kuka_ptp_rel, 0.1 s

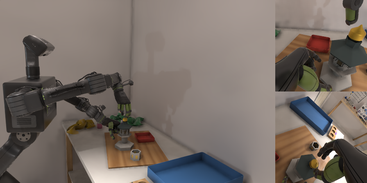R joints 105 -8 -98 67 -96 114 -45, 497 39 210, -3 3 -100, 41 -91 -3, 33, tips 15 24 124, 23 72 125, 6 72 125, -10 40 66, -21 39 59. L joints 44 43 -71 126 7 -76 126, 471 86 61, 36 -56 -75, -84 -54 1, 46, tips 15 -5 125, 15 -88 126, 6 -44 74, -10 -40 67, -22 -39 59. Torso joints 385. Base. Camera 394 -1138 569, 15 97 -18, 99 -14 3

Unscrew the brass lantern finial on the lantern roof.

R: PTP_REL {A1 -0.55, A2 0.05, A3 -0.35, A4 0.23, A5 -0.27, A6 -0.42, A7 0.35}
R: GRIP(23.2)
L: PTP_REL {A1 0.15, A2 -1.60, A3 -0.11, A4 -1.52, A5 -0.31, A6 -0.05, A7 -0.21}
L: GRIP(46.0)
